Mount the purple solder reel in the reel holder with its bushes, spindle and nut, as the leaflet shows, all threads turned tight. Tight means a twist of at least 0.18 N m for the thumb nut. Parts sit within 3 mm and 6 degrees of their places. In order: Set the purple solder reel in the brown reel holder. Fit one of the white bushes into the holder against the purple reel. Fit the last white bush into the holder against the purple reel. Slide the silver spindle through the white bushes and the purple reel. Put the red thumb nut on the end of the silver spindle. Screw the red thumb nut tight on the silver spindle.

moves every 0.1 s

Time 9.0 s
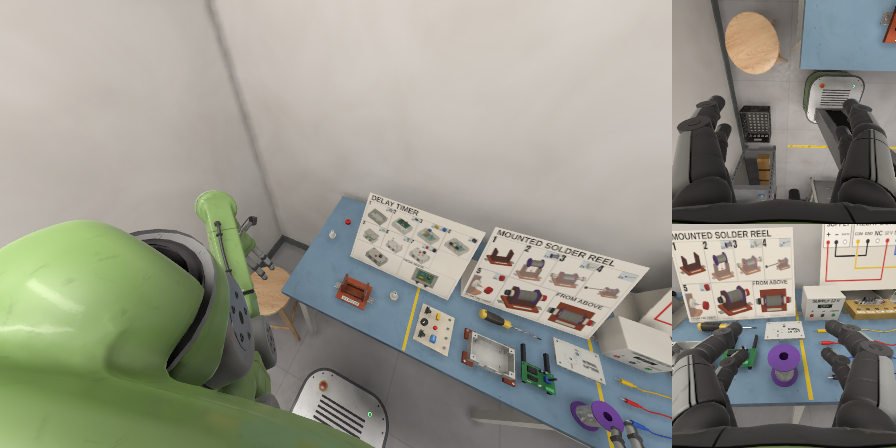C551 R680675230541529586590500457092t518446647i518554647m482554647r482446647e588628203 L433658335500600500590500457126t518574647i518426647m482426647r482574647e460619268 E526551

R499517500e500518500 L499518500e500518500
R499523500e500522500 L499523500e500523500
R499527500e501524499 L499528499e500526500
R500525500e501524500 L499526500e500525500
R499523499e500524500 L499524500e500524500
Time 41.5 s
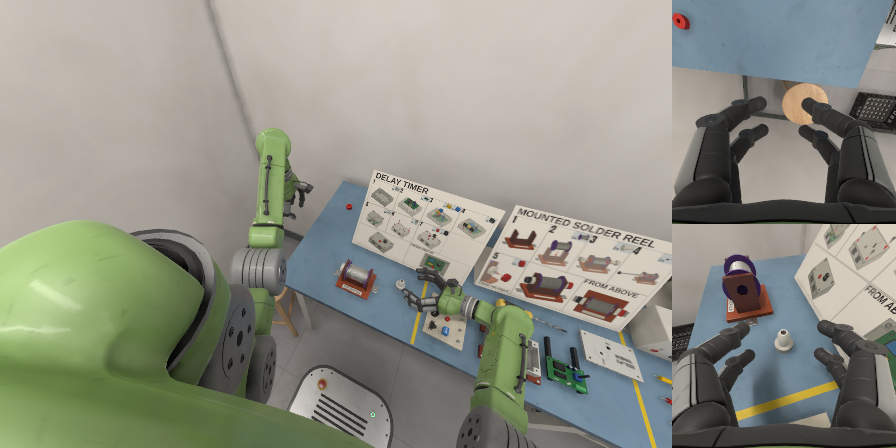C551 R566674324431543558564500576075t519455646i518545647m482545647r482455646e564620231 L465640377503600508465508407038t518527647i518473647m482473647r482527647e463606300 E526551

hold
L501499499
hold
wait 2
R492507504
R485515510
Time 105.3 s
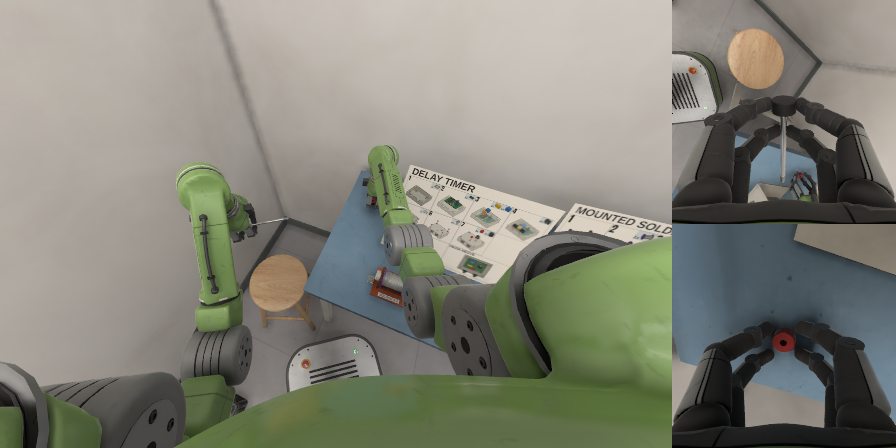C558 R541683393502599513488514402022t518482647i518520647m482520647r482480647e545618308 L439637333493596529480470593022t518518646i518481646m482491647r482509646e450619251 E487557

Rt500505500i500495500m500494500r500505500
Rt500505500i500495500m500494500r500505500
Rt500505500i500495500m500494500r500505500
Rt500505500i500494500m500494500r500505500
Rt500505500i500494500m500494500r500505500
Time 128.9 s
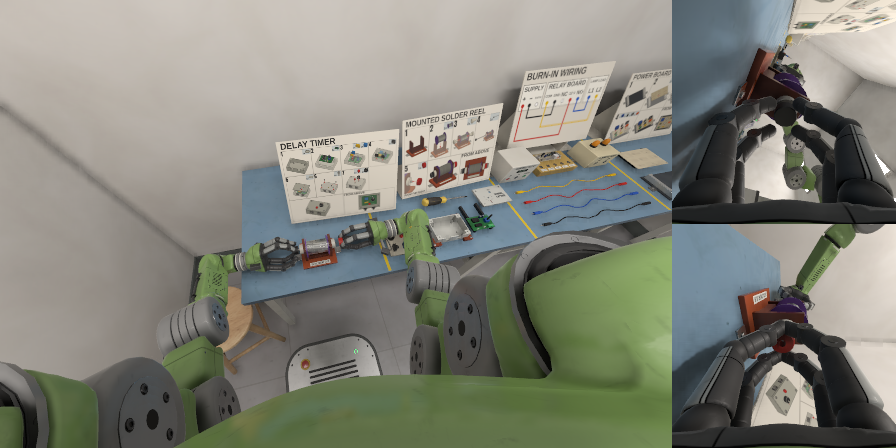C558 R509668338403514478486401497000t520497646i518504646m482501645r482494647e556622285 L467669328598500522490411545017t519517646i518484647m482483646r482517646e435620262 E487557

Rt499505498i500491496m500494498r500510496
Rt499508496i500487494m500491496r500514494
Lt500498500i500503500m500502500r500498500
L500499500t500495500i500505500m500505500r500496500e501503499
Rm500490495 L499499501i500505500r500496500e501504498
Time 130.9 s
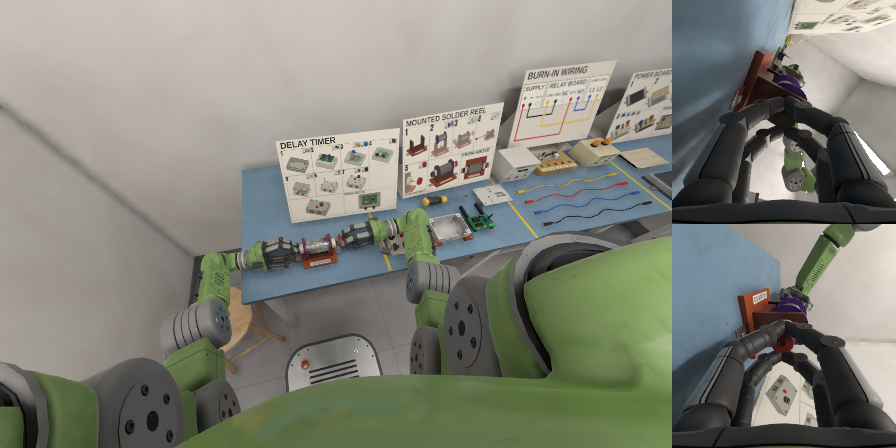C558 R509667338403514478486401497000t520497646i518503646m482501645r482494647e556622285 L469669329598500522490411545000t519506646i518494646m482494645r482507645e436620261 E487557

Lt499489495i500517492m500516493r500485493
Ri500492496m500495498r500509496 Lt499488494i500519490m500517491r500483492
Rt499505498i500491496m500494498r500510496 Lm500517491
hold
R499499498i500492497m500495498r500509496
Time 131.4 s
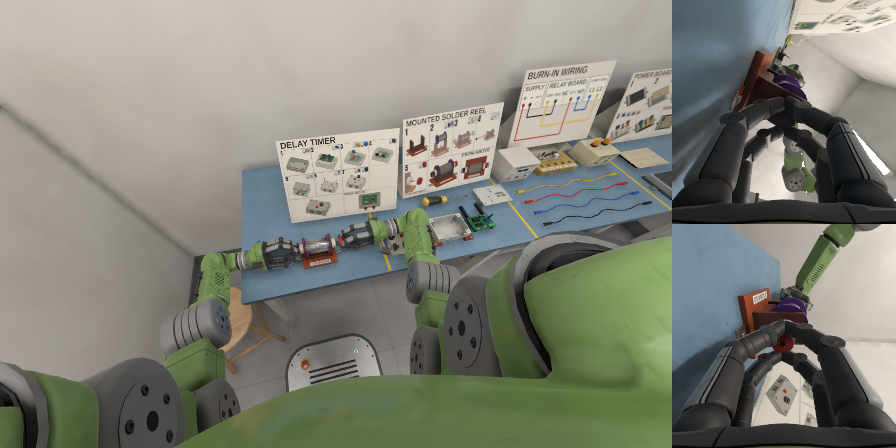C558 R509667338403514478486401497000t520497646i518504646m482501645r482494647e556622285 L469669329598500522490411545000t519505646i518495646m482495645r482506645e436620261 E487557

R498499498t499503499i500495498m500498499r500507497
R498500498t498509496i500487494m500489495r500515493
R498500499t499502499i500496498m500499500r500505498
R498499498t499500499i500497499m500501500r500504498
R497499498i500498499m500502500r500503498
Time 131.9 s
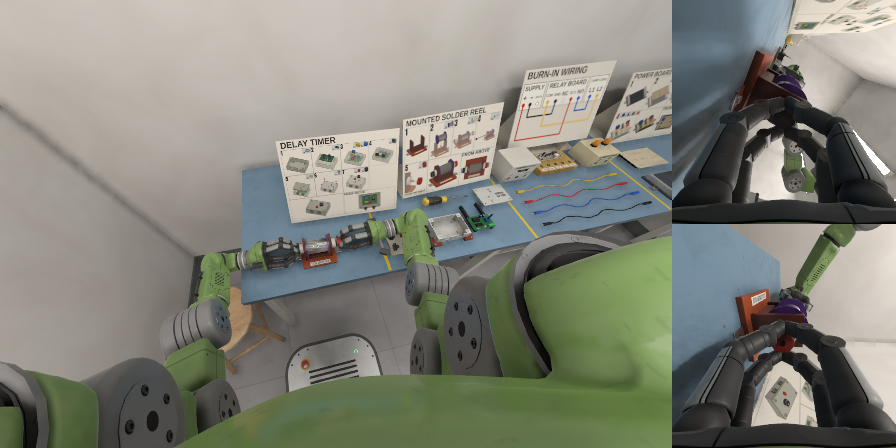C558 R507667337403514478486401497000t520497646i518504647m482501645r482495647e555622284 L469669329598500522490411545000t519505646i518495646m482495645r482506645e436620261 E487557

Rt499502499i500495498m500498499r500506497
R498499499t499506497i500490495m500493497r500511495
R499499499t499507497i500489495m500492496r500512495
Rt499506497i500491496m500494497r500510495
Rt499505498i500492497m500495498r500510496
Ri500493497r500509496
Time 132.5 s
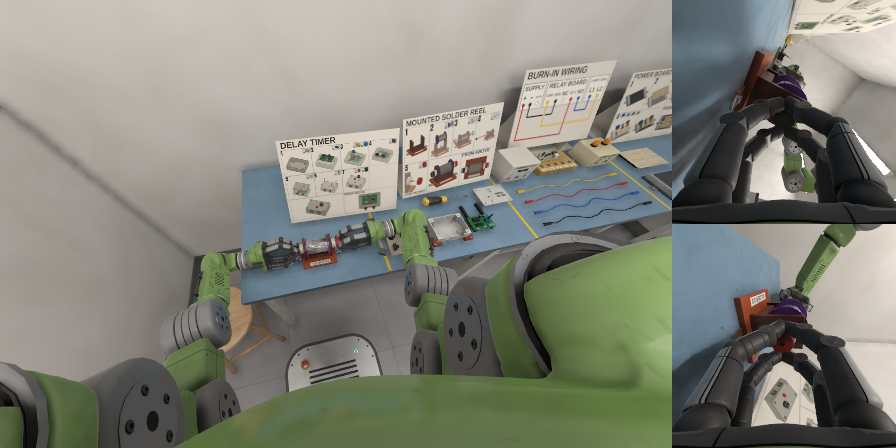C558 R506667337404514478486401497000t520497646i518503647m482501645r482495647e555622284 L469669329598500522490411545000t519505646i518495646m482495645r482506645e436620261 E487557

R500499499m500496498 Li500518491r500484492
Rt499503499i500494498m500497499r500507497 L503499499502500500500t499489495i500517492m500515493r500485493
R499500499 L503499499507500501500t499490495i500516492m500514493r500486493e503506496
Rt498504498i500494497m500496498r500508496 L502499499524500506500r500487494
Rt498503499i500496498m500498499r500506497 L502499499543500510500
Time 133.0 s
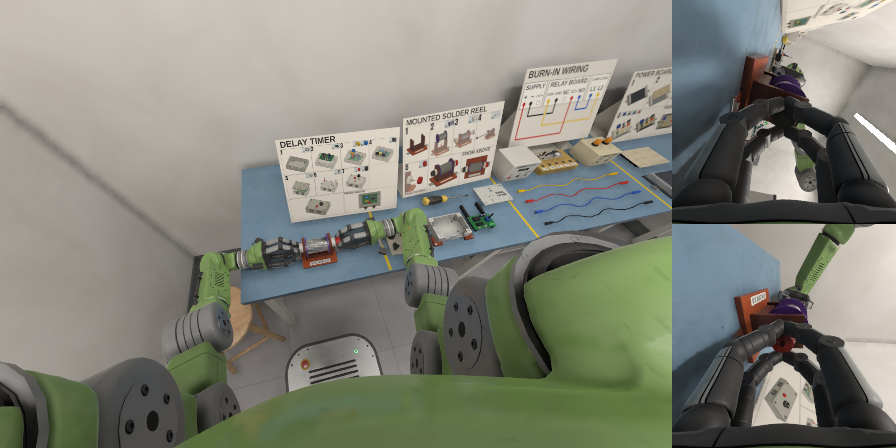C558 R506666337404514478486401497000t520496647i518503646m482501645r482495647e554622283 L469668329597500522495403523000t519505646i518494646m482495645r482506645e437622260 E487557

R499499498t499504498 L503499499553500512500i500515493m500513494
Rt499506497i500493496m500495497r500508496 L502499500555500512500t499491496r500488494
Ri500493497m500495498 L502499499555501512500
Rt499507497i500491496m500492497r500510495 L503499499555501512500
Rt499509496i500488495m500490496r500513494 L503500499555500512500
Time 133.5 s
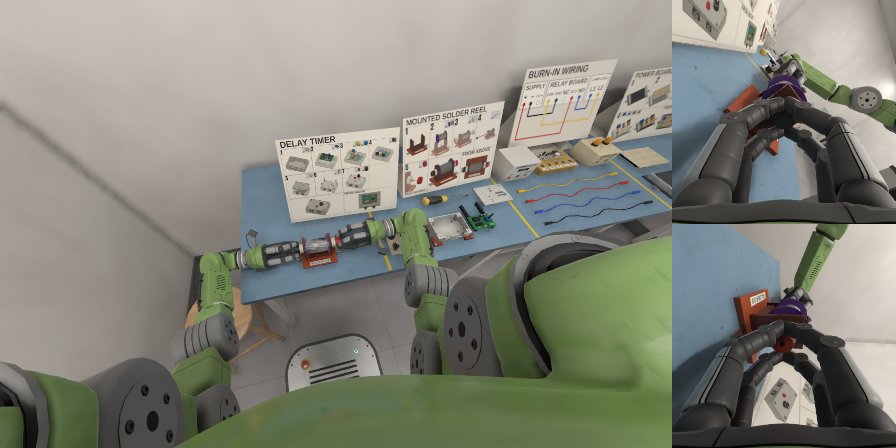C558 R506667337404514478486401497000t520496646i518503646m482501645r482495647e554622283 L469668329598500522516429432000t519505646i518494646m482495645r482506645e439628256 E487557

Rt499508496i500490495m500492496r500511494 L502500499555500512500
Rt499506498i500493497m500495498r500509496 L502499499555500512500
Rm500494497 L502499499555501512500
Rt498506497i500492496 L502500499555501512500
Rt498504498i500496498m500497499r500506497 L502500499555500512500
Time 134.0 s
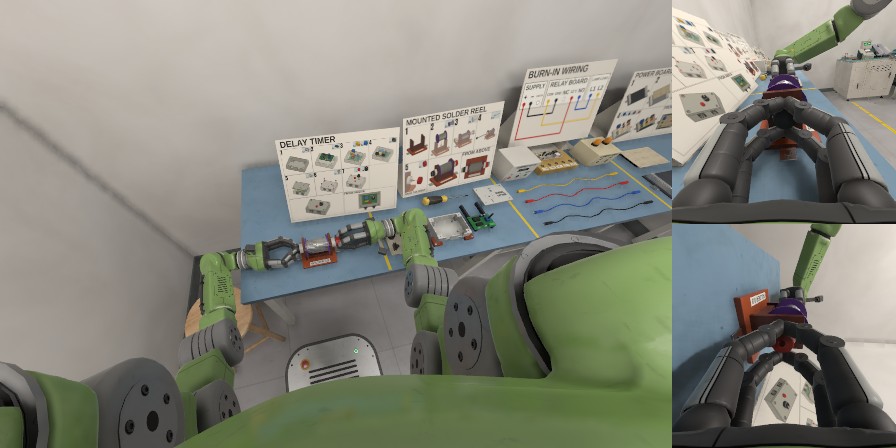C558 R506667337404514478486401497000t520496647i518503646m482502645r482496647e554622283 L469668329598500522521522405000t519505646i518494646m482495645r482506645e440633254 E487557

Ri500495498r500506497 L502499499555500512500m500512494
Rt499507497i500491496m500493497r500510495 L502499499555500512500i500514493
L502500499555500512500
Ri500492496m500494497r500509496 L502500499555500513500
Rt499506498i500494498m500495498r500507497 L502500499555500513500
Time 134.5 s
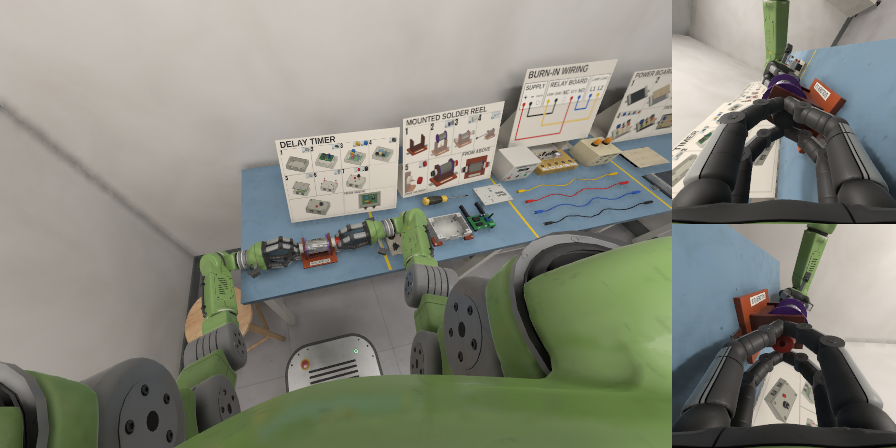C558 R506667337404514478486401497000t520496647i518503646m482502645r482496647e554622283 L469668329598500522507595468000t519505646i518494646m482495645r482506645e441636252 E487557

Rt499506497i500493497r500508496 L502500499555500512500
Ri500494497r500507496 L502500499555500512500
Rt499504498i500495498m500496499r500506498 L502500499552500512500
Rt499506497i500493496m500494497r500508496 L502500499533500508500
Rt499507497i500492496m500493497r500509496 L502500500513500503500
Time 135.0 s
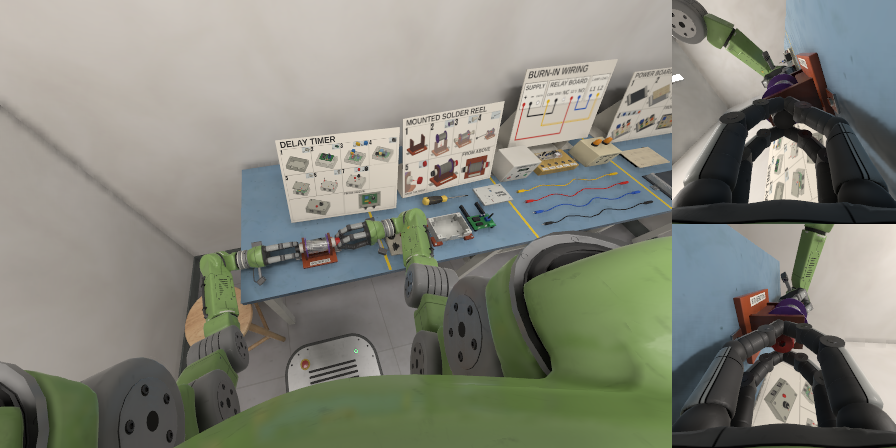C558 R506667337403514478486401497000t520496646i518503646m482502645r482496647e554622283 L469668329598500522490589544000t519505646i518494646m482495645r482506645e441639251 E487557

hold
Ri500491496r500510495
Rt499505498i500493498m500495498r500508497 Lr500488495
R501499499t499501499i500498499m500500499r500503498 L502500499499500500500t499496498i500509496m500507497r500493497
R501499499501500501500t499493500i500507500m500509501r500495499 L501500499t499505500i500498499m500497500r500503500
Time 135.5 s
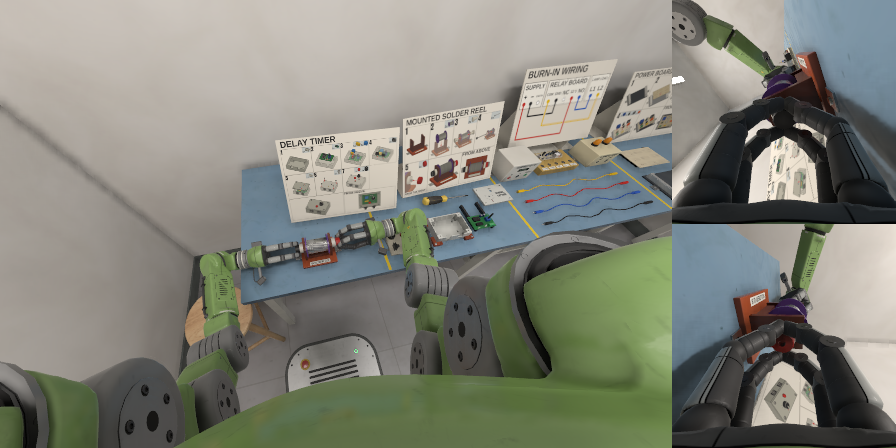C558 R506666337403514478486401497000t520496646i518503646m482502645r482495647e555622283 L469668329598500522490589545000t519506646i518494646m482494646r482506645e441639252 E487557

R502499500504500501500t499488500i500513500m500514501r500489499 L501500499497500499500t499510500i500490500m500490501r500509501
R503499500506499501500t498488500i500514500m500515501r500488500 L500499499491500498500t499510501i500489501m500489501r500510502
R502499499506499501500t499491500i500511501m500509501r500489500 L500499499474500495500t500508500i500489501m500488501r500509501
R501499499506499501500t499497500i500504500r500495500 L500499499457500491500t500503501i500494501m500494501r500504501
R500500499506499501500r500499500 L500500498448500488500i500499500m500499500r500501500
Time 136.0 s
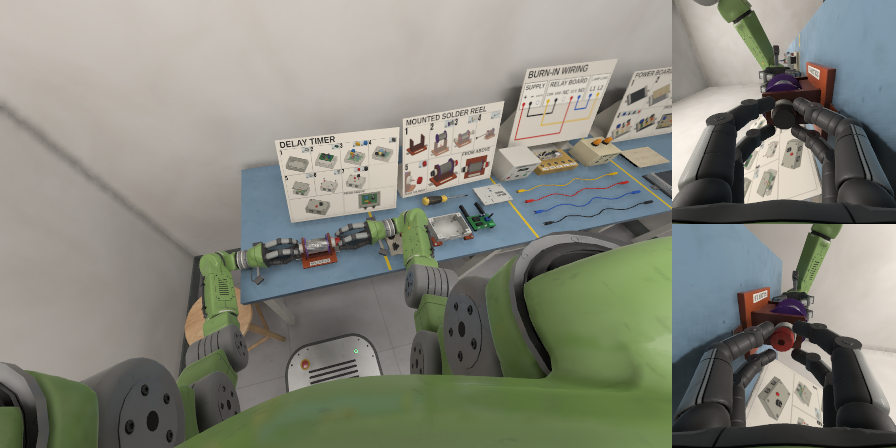C558 R507666337403514478488402487019t518482646i518517646m482516647r482482646e554622283 L469667329598500522499600500019t518517647i518482646m482482647r482517647e441638252 E487557

R500499499506499501500t500501500i500499500 L500500499447500488500t500499500
R500499499505499502500 L500499500447500488500
R500499499505500502500 L500499499446500488500i500501500
R500500499506500501500 L500499499446500488500
R500500499506499501500 L500499499446500488500
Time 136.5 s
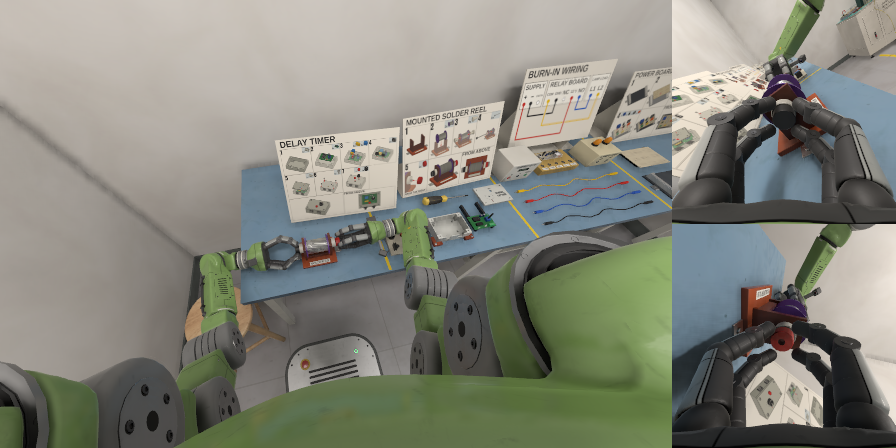C558 R507667337403514479491403478017t518483646i518517646m482517647r482483646e554623282 L469668328598500522517562423017t518516646i518483646m482483646r482517647e440635253 E487557

R500499499505499501500 L500499499446500488500
R500499499505499501500 L500500499446500488500
R500499499506499501500 L500500499447500488500
R500499499506499501500 L500500499447500488500
R500499499506499501500 L500499499446500488500
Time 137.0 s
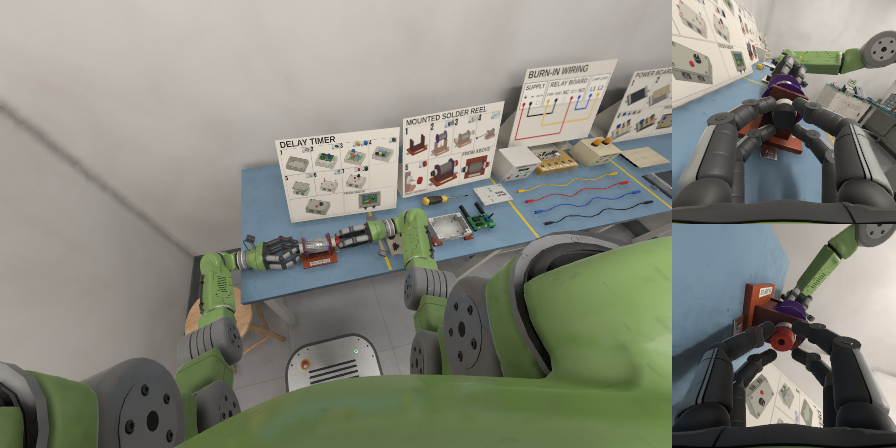C558 R507666337404514478493406468017t518483646i518517646m482517647r482483646e554624282 L469668329598500522520467408017t518516646i518483646m482483646r482517647e439632255 E487557

R500499499505500502500 L500499499446500489500
R500500499505500502500 L500499499446500489500
R500500499505499501500 L500499499446500488500
R500499499506499501500 L500499499447500488500
R500499499506499501500 L500500499447500488500
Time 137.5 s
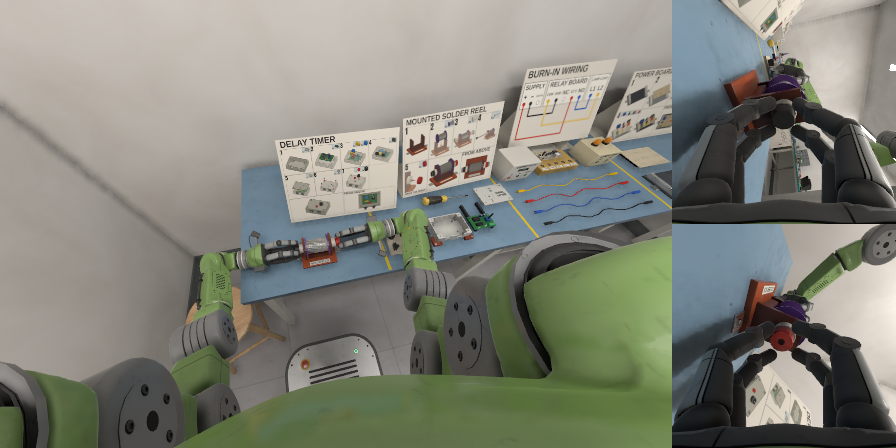C558 R507666337403514478497410457017t518483646i518517646m482517647r482483646e554625282 L469667329598500522502401488017t518516646i518483646m482483646r482517647e438626257 E487557

R500500499506499501500e500500500 L500500499446500488500e498494504
R500499500505499501500 L500499499449500489500e499497501
R500499499503500501500 L500499499468500494500
L500499499488500498500
hold
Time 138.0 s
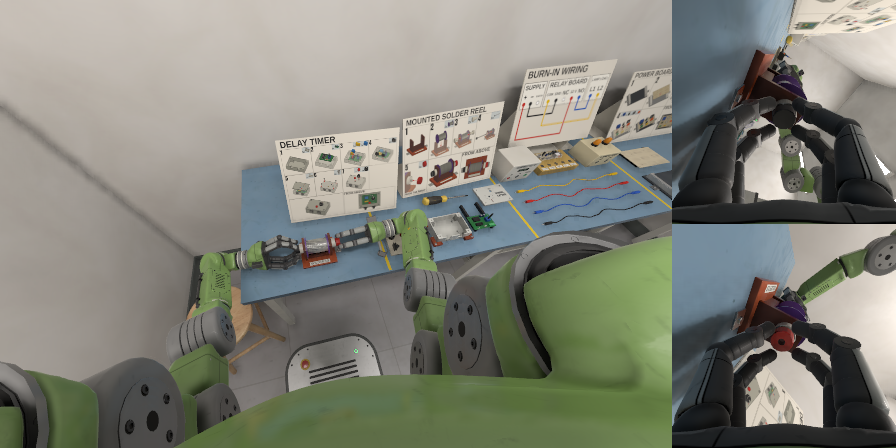C558 R507667337403514478498412452017t518483646i518517646m482517647r482483646e554625282 L469668329598500522490411545017t518516646i518483646m482483646r482517647e437624258 E487557

hold
Rt500502500i500498500m500497500r500502500 L501500499501500500500t500498500i500502500m500503500r500497500
R499500499499500500500t500505500i500496500m500495500r500504500 L501500499502500500500t500495500i500504500m500505500r500495500
R499500499498500499500i500496500m500494499 L501499500503500500500i500505500r500495500
R499499499497500499500t500505500i500496500m500494499r500504500 L501499500503500501500t500495500i500505500m500505500r500495500
R499499499496501499500t500505500i500496500m500495500r500504500 L501499499504500501500t500495500i500505500m500505500r500495500
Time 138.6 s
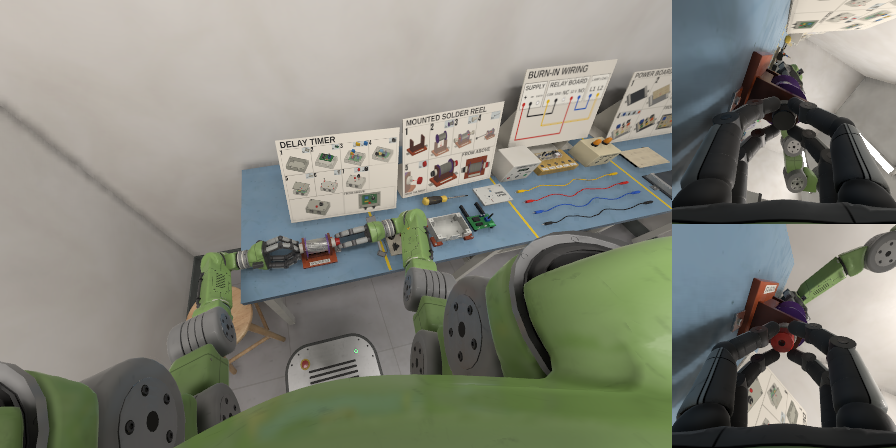C558 R506667337403514478497411455008t518488646i518513646m482511646r482487646e554625282 L469668329598500522490410542007t518511646i518488646m482488647r482512647e437625258 E487557

R499499499492501498500t500505500i500496500m500496500r500504500 L501499499509500502500t500495500i500505500m500505500r500495500
R499499499475504494500t500499500i500495500m500496500r500504500 L501499499526500506500t500495500i500502500m500505500r500494500
R499499499457506491500i500495500m500496500r500504500 L501500499543500510500t500496500i500499500m500506500r500500499
R500500498449507489500i500495500m500499500r500504500 L500500499552500511500t500494497i500511495m500510495r500489495
R500499499447508488500m500501500r500505500e501494504 L500500499553500511500t500482489i500529483m500527483r500471482e501505499
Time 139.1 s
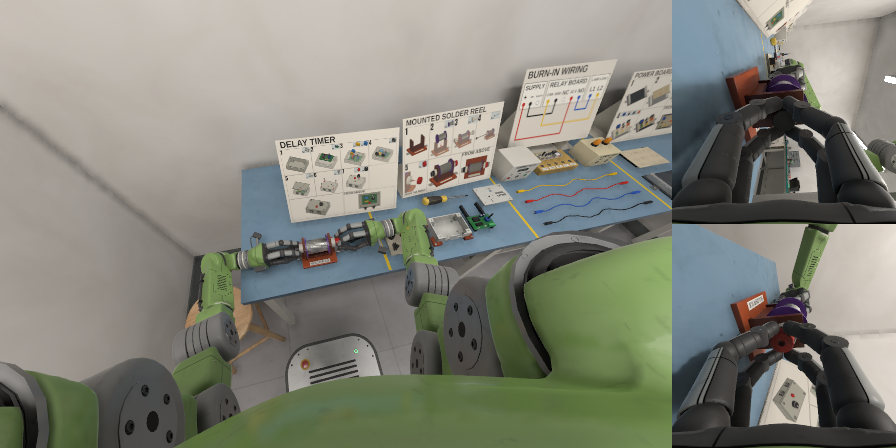C558 R506667337403514478482403517003t518488647i518507647m482507647r482491647e554621284 L469668329598500522505402479000t520504646i518491646m482495646r482508647e439628256 E487557

R500499499447508488500t500507497i500492496m500491496r500508496 L500499499554500512500t499473480i500543469m500538469r500458468
R500500499447508489500t500520490i500475485m500472484r500526484 L500499499554500512500t498472478i500544464m500539466r500455463
R500500499448507489500t500530482i500461470m500458469r500539470 L500499499554500512500t498474480m500537468
R501499498447507488500t500529480i500458464m500457464r500543464 L499499499554500512500i500544465
R502499498447507487500i500458465m500459465e501490505 L499499499554500512500t499475482m500536470e502512496
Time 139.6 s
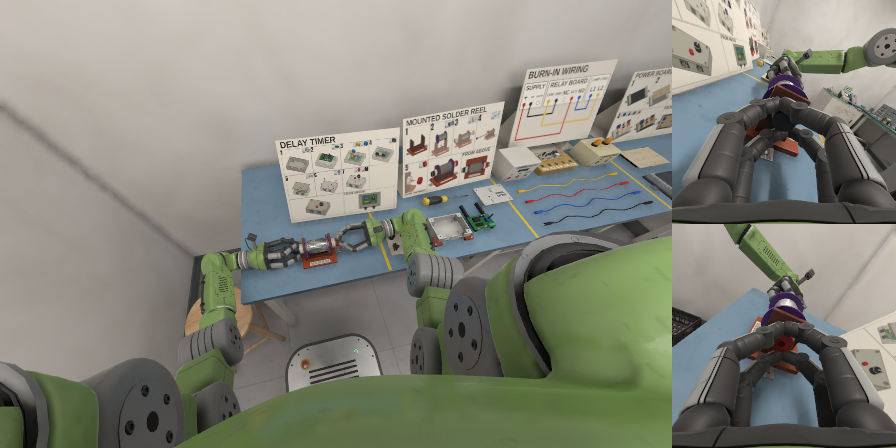C558 R506667337403513478475466590000t519495643i518505645m482502645r482493646e555616287 L470668329598500522521466408000t520500643i518491646m482499643r482508646e440632254 E487557

R502499498447508487500 L499499498554500512500
R502500498447508488500t499526482i500458465 L499499498554500512500
R502500497447508488500 L499499498553500512500
R502499498447507488500 L499499498553500512500
R502498498447507488500 L499500498554501512500r500455464
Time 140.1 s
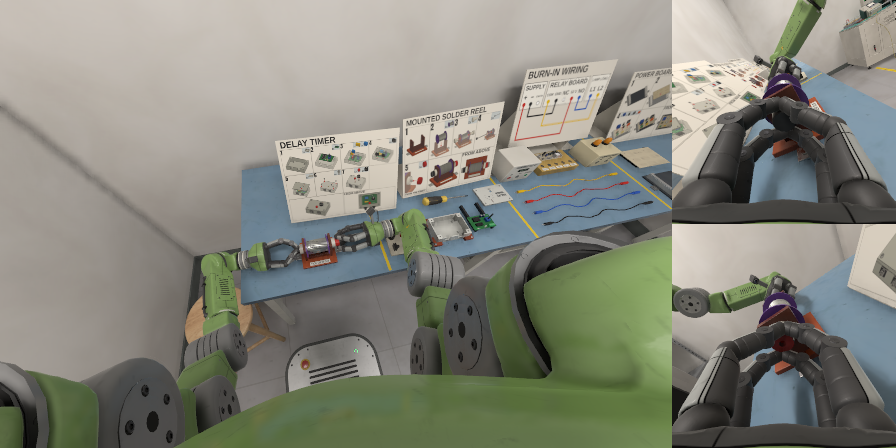C558 R506667337403513478490560579000t519496643i518505645m482502645r482493646e555615287 L470668329597500522518560422000t520500643i518491646m482499643r482508646e441637252 E487557

R502498498448507488500 L499500498554501512500
R501498499448508488500 L499500498554500512500
R501498499447508488500 L499500498554500512500
R502498499447508488500t500523484 L499500498554500512500
R502498500447508488500i500458464 L500501498554500513500
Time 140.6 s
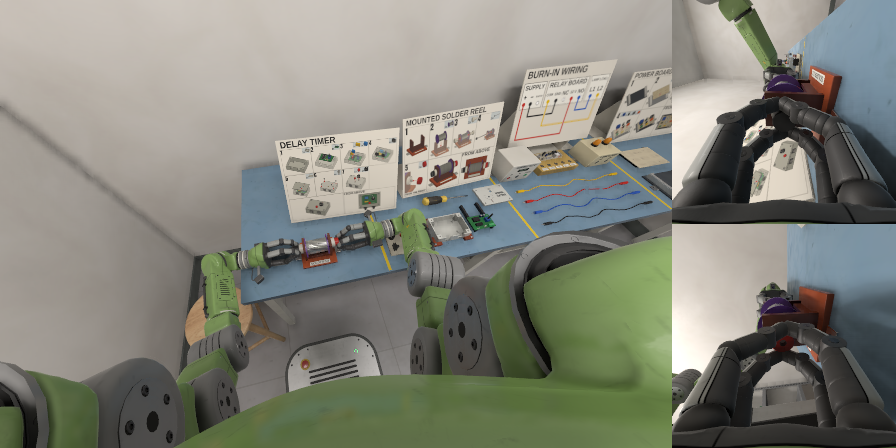C558 R506667336404514478516599495000t519500641i518504646m482503645r482494646e555615287 L470668329598500522499600509000t520500643i518491646m482499643r482508646e441639252 E487557

R501499500451508489500e498523487 L499500499550499512500e500501499
R501498500468505493500t499520486 L499500499532500507500
R501498498 L499500499512500503500
Ri500457463
Rm500461467r500541466
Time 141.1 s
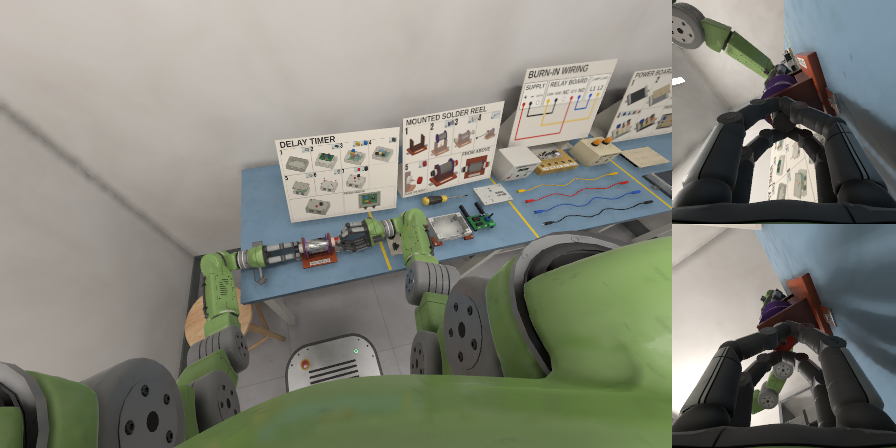C558 R506667337403514478522588458000t519501640i518506647m482501644r482494645e554620284 L470667329598500522490588545000t520500643i518492646m482499643r482508646e441639251 E487557

Rt500517490i500459467m500464471r500539470 Lt498476482m500535470r500456464
Rt500510495i500468477m500473481r500530480 Lt499484489i500534477m500526481r500466476
R500499499501500500500t500495503i500490493m500496496r500508495 L498499499498500499500t499501499i500512494m500504497r500488493
R500499499504500501500t499484506i500508498m500514502r500491500 L498499498496500499500t499514503i500494500m500487503r500506500
R500499499509499502500t499483506i500509499m500516503r500489501 L498500498491500498500t499514503i500492501m500485503r500509500
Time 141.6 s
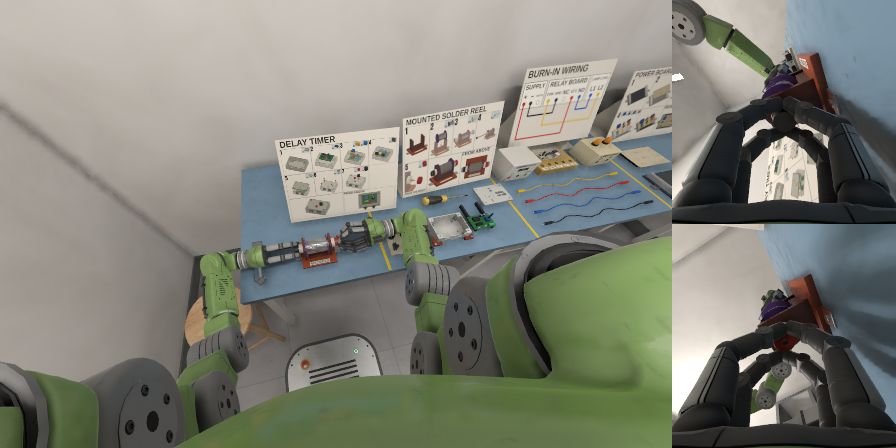C558 R506666337403514479522589460000t519497642i518508647m482503643r482494644e554620284 L469667329598500522490590543000t520505644i518492645m482496644r482508646e441639251 E487557

R499499499525496505500m500515504r500488503 L498500499475500494500t499512503i500491501m500487503
R499500499543493509500i500506501m500509502r500494502 L499500499457500490500i500493501m500490502r500506501
R500500499552492512500m500503501 L500499499448500489500i500497500m500497500
R501499499553493512500i500501500 L500499499446500489500r500501500
R500499499553493512500m500499500 L500499499446500488500t500499500i500501500m500501500
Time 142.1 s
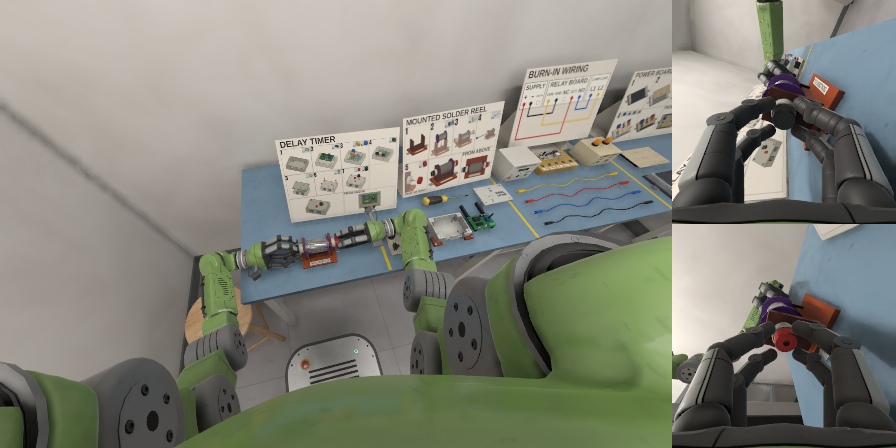C558 R506666337403514479504591541017t518483646i518517647m482517647r482484647e554625282 L469667329598501522508592462018t519517647i518483646m482483646r482517647e441637252 E487557

R500500498553492512500 L500499499446500488500
R500500499553492512500 L500499499447500488500
R500499499553492512500 L500499500447500488500
R500499499553492512500 L500500499446500488500
R500499499553492512500 L501500499446500488500
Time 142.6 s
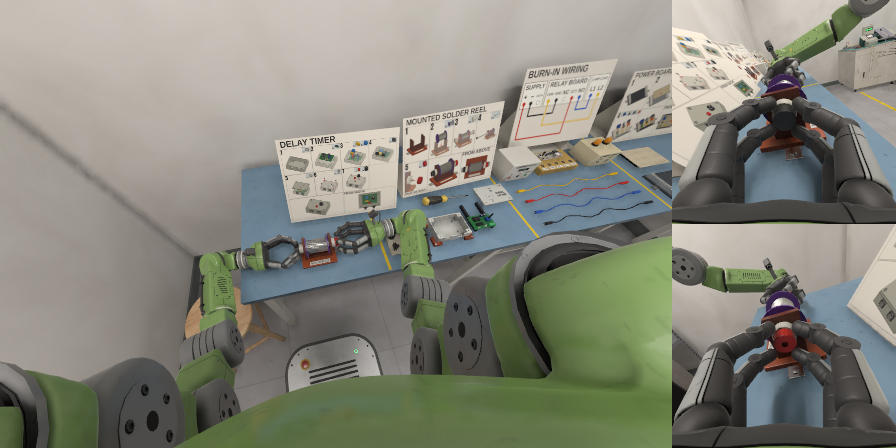C558 R506666337403514478480516597017t518483646i518517646m482517647r482484647e554630279 L469668328598500522521516404016t519516647i518484646m482483647r482517646e440634253 E487557

R500499499553493512500 L501499499447500488500
R500500499553493512500 L500499499447500488500
R500500499553492512500 L500499499446500488500
R500499500553492512500 L500500499446500488500
R500499499554492512500 L500500499446500489500
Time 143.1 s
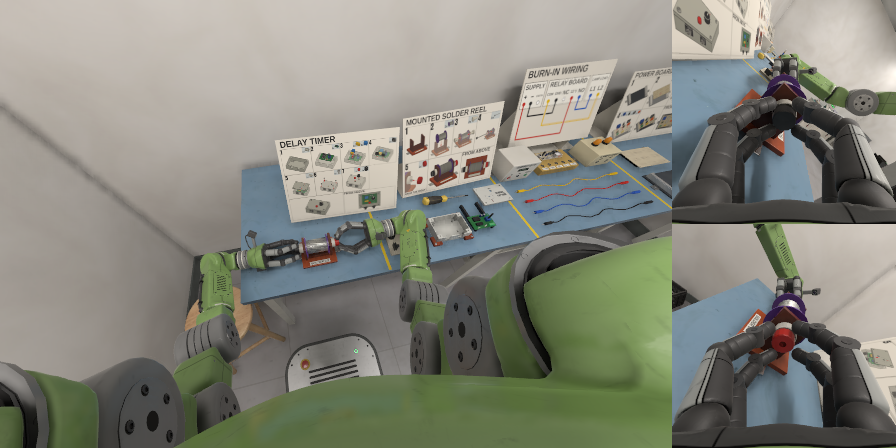C558 R506666337403514478475426562017t518483646i518517646m482517647r482484647e553634278 L469668329598500522514425436016t519516647i518484646m482483647r482517646e439629256 E487557

R500499499554493512500 L500499499447500489500
R500499499553493512500 L500499499447500488500
R500499499553493511500 L500499499447500488500
R500499499553492511500 L500499499446500488500
R500500499550492511500 L500499499450500489500
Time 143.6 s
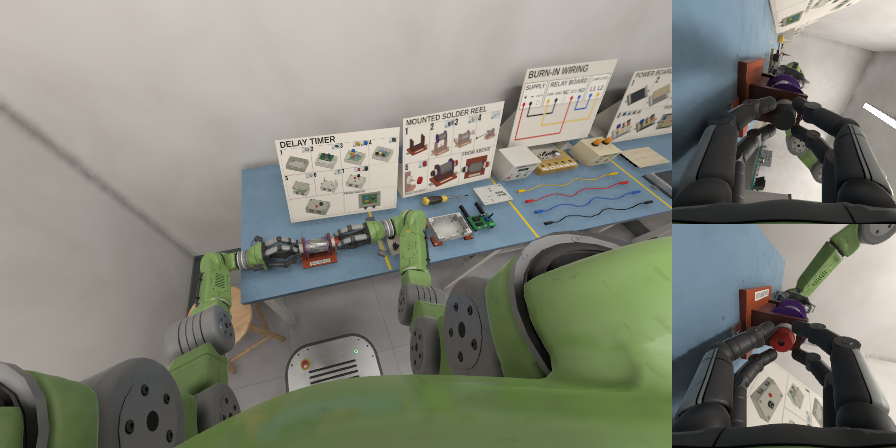C558 R506666337403514478493405470017t518483646i518517646m482517647r482484647e553638277 L469668328598500522493404527016t519516647i518484646m482483647r482517646e437623259 E487557

R500500500532495507500 L500499499468500493500
L500499500488500498500
R500499499502500500500
hold
hold
R500499499499500500500t500502500i500498500m500496500r500504500 L500500499501500500500t500497500i500503500m500503500r500498500
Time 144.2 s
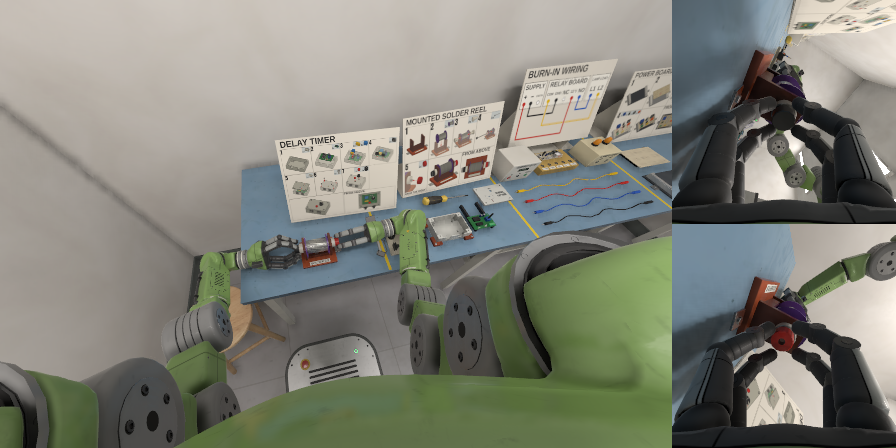C558 R506666337403514478498412452017t518483646i518517646m482517647r482484647e553638277 L469667329598500522490411545016t519516647i518484646m482483647r482517646e436621260 E487557

Rt500505500i500495500m500494500r500506500 L501500499t500494500i500505500m500505500r500496500e501503498
R499500499498501500500 L501499499502500500500m500505500r500496500e502505497
R499500498497501500500t500505500i500495500m500494499r500506499 L501499499503500501500t500494500i500505500m500505500r500495500
R499499498496500499500t500499500i500495500m500494499r500506499 L501499499505500501500t500494500i500505500m500505500r500495500
R500499499491501498500i500495500m500494500r500506500 L501499499509500502500t500494500i500505500m500505500r500495500
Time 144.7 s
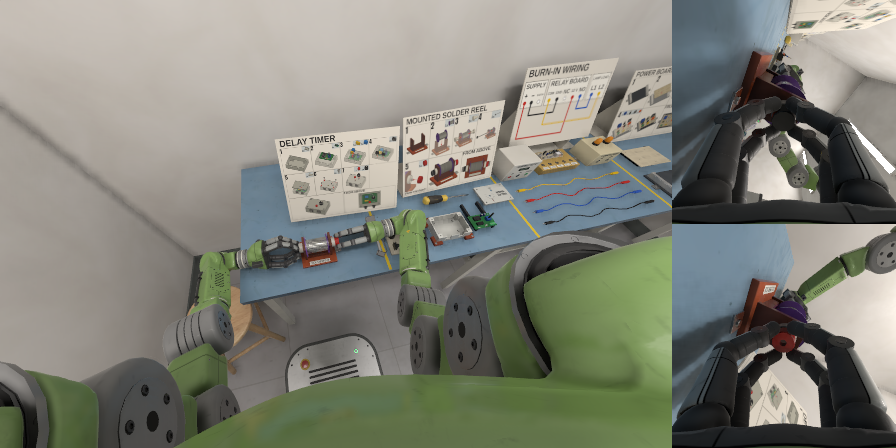C558 R505666337403514478497410456006t518488647i518511647m482509647r482490647e553638277 L469667329598500522491409541002t519508647i518490647m482489647r482511646e437622259 E487557

R500499499475504494500i500495500m500498500r500500499 L501499499526500506500i500505500m500506500r500495500
R500499499458506491500t500502499i500499499r500502499 L500499499543500510500t500493497i500509496m500509496r500492497
R500499499449507489500t500515494i500482490m500481490r500519490 L500500499552500511500t499481489i500527484m500526484r500474485
R500500499447508488500t500527486i500467477m500466476r500535477 L500500500554500511500t499469479i500542469m500541469r500459470
R500500499447508488500t500531480i500460467m500457464r500543465 L500499499554500512500t499467476i500546462m500542465r500455464
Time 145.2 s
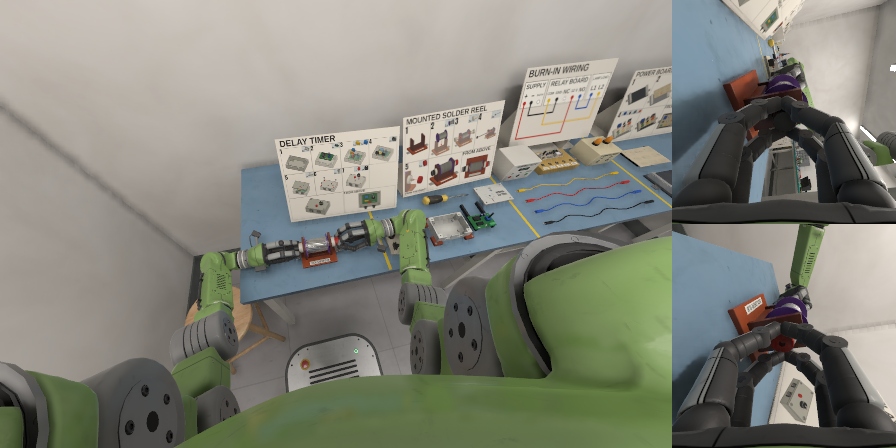C558 R505666337403514478480406527000t518491645i518502644m482504645r482497645e553636277 L470667329598500522507405470000t520502645i518492647m482498644r482508646e439627256 E487557

R500499499447508488500i500463469m500460466r500539467 L499499499554500512500m500539467r500456464
R501499499447507488500t500529481i500464470m500459466r500540467 L499499499553500512500t498471478m500538468
R501499499447508489500t500500502i500505505m500500501r500499502 L499499499553500511500
R501499499447508488500m500502501 L499499498554500511500
R501499499447508488500t500500501 L499499498554500512500
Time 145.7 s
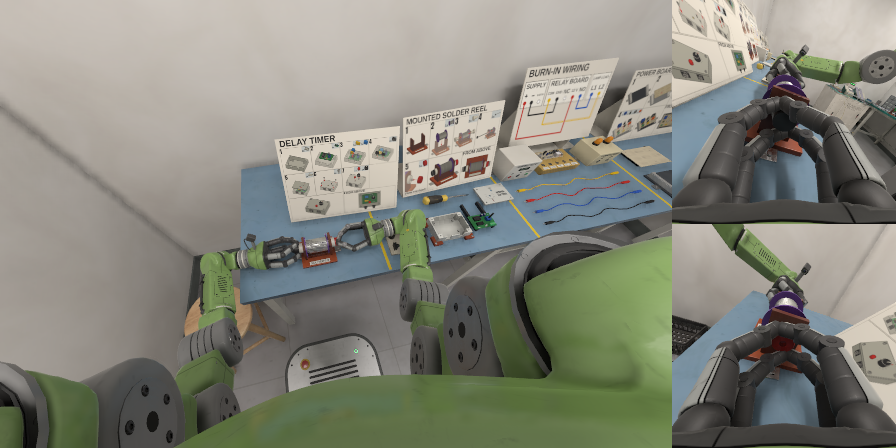C558 R505666337403514478475475594000t519492646i518499643m482507647r482498645e553632278 L469667329598500522521475406000t520500645i518492647m482500643r482508646e440632253 E487557

R500499498447508488500t500511494i500490494m500479489r500515491 L500499499554500512500
R499499498447508488500t500523486i500473480m500462474r500531478 L500500498554500512500
R499498499447508488500t499530478i500464467m500454461r500539466 L499500498554500512500
R499498499447508488500t499531478i500463468m500453461 L499500499554500512500
R499499499448508488500i500464469 L499500499554501512500
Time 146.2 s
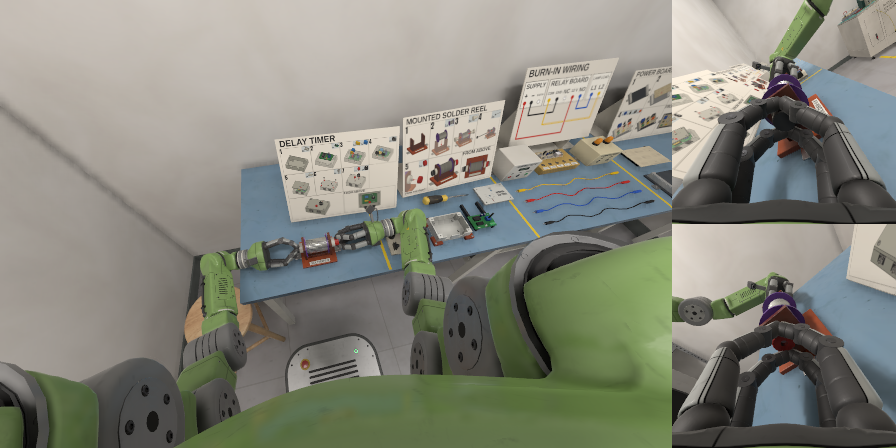C558 R505666337403514478491560579000t519492646i518499643m482508647r482501643e553626280 L469667329597500522518561423000t520500645i518491647m482500644r482508646e441636252 E487557

R499499499447508489500r500537468 L499500498553500512500
R499498499447508489500 L499500498553500512500
R499498499447507488500i500464470 L499500499554500512500
R498498499447507488500m500451460 L499500499554500512500
R498499499451507489500 L499500499550500511500
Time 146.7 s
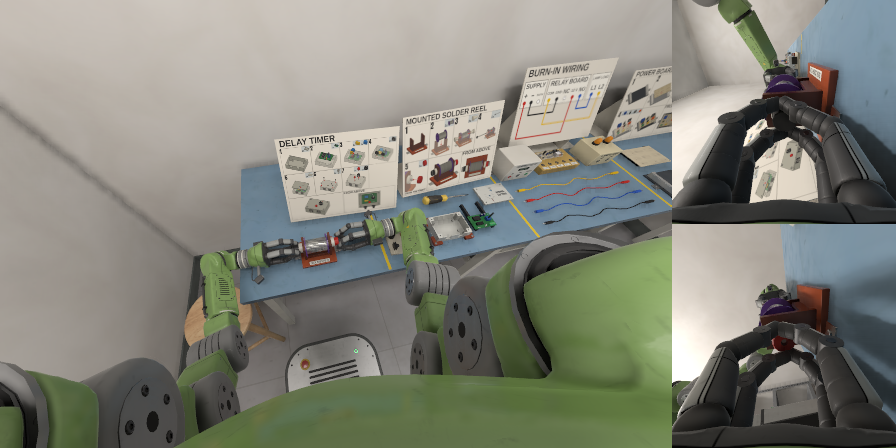C558 R505666337403514478517597485000t519491646i518499643m482509648r482502643e554619284 L469667329598500522496598518000t520500645i518491647m482499643r482508646e441638251 E487557

R498499499469505493500r500536469 L499500499532500508500
R498499499488502497500
hold
L499500499500500500500
hold
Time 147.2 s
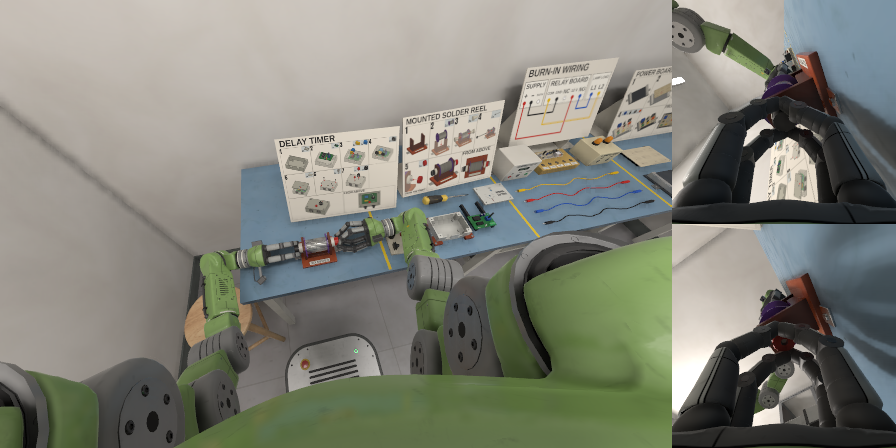C558 R506666337403514478522588457000t519491646i518499643m482509648r482502643e554617286 L469667329598500522490589545000t520500645i518491647m482499643r482508646e441639251 E487557

Rt500532478i500465470m500451460r500536469 Li500546463m500537469r500456465
Rt500524485i500474481m500461473r500526481 L498500499t498481486i500536475m500527480r500466476
R499498499502500500500t500507495i500497497m500485491r500503497 L498500498499500499500t499500497i500513492m500504496r500488493
R499498499504500501500t500494500i500515503m500505498r500484503 L497500498496500499500t499515501i500495499m500487502r500506500
R499499499510499502500t500493501i500517504m500507499r500483504 L497500498491500498500t499515502i500492500m500485503r500508500
R500499499526496506500 L498500499474500494500i500492501m500487503r500508501
